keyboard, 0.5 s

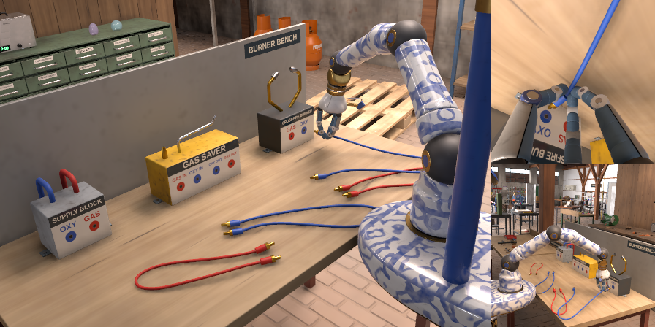R 229 685 1573, -16 98 6, -53 -4 -85, 4, tips 0 -18 148, 5 1 149, -5 2 149. Base. Camera 743, -3 44 90, 100 6 0

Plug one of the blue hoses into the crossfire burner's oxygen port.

> a9 w12 z6 thumb 0 4 -2 index -6 -3 -4 middle 5 -4 -4
